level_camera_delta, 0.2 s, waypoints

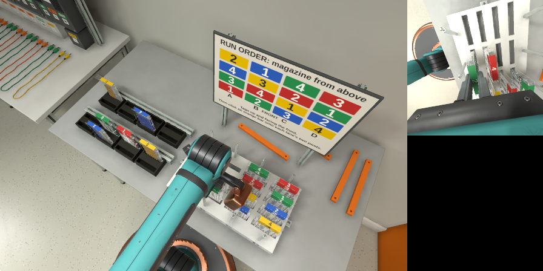R -3 741 226, 0 100 0, 54 0 84, 13. Base. Camera 905, -3 88 48, 100 3 0

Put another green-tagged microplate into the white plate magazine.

R500503501500500500487
